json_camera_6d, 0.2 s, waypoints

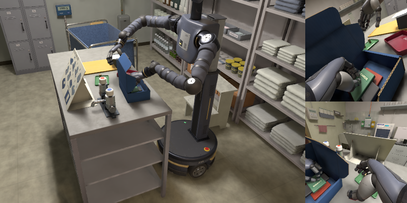R -251 -276 1786, 20 98 -2, -81 15 -57, 62, tips 15 8 124, 21 85 126, 4 86 125, -12 86 122, -27 85 110. L -134 -107 1698, -27 74 62, 96 29 8, 4, tips 15 -37 124, 21 -56 125, 4 -57 125, -13 -58 122, -28 -60 109. Base. Camera 1748, 2 -84 -55
{"right": {"position": [-0.251, -0.276, 1.786], "rotation": [0.559, -0.127, -0.820, -0.806, 0.152, -0.573], "gripper": 0.062, "thumb": [0.015, 0.008, 0.124], "index": [0.021, 0.085, 0.126], "middle": [0.004, 0.086, 0.125], "ring": [-0.012, 0.086, 0.122], "little": [-0.027, 0.085, 0.110]}, "left": {"position": [-0.134, -0.107, 1.698], "rotation": [0.120, -0.615, 0.780, 0.955, 0.286, 0.078], "gripper": 0.004, "thumb": [0.015, -0.037, 0.124], "index": [0.021, -0.056, 0.125], "middle": [0.004, -0.057, 0.125], "ring": [-0.013, -0.058, 0.122], "little": [-0.028, -0.060, 0.109]}, "base": [0.000, 0.000, 0.000]}

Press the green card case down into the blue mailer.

{"right": {"position": [-0.210, -0.256, 1.778], "rotation": [0.606, -0.098, -0.790, -0.772, 0.166, -0.613], "gripper": 0.062, "thumb": [0.015, 0.008, 0.124], "index": [0.021, 0.085, 0.126], "middle": [0.004, 0.086, 0.125], "ring": [-0.012, 0.086, 0.122], "little": [-0.027, 0.088, 0.109]}, "left": {"position": [-0.133, -0.098, 1.704], "rotation": [0.120, -0.615, 0.780, 0.955, 0.285, 0.077], "gripper": 0.005, "thumb": [0.015, -0.035, 0.125], "index": [0.021, -0.055, 0.125], "middle": [0.004, -0.057, 0.125], "ring": [-0.013, -0.058, 0.122], "little": [-0.027, -0.059, 0.109]}, "base": [0.000, 0.000, 0.000]}
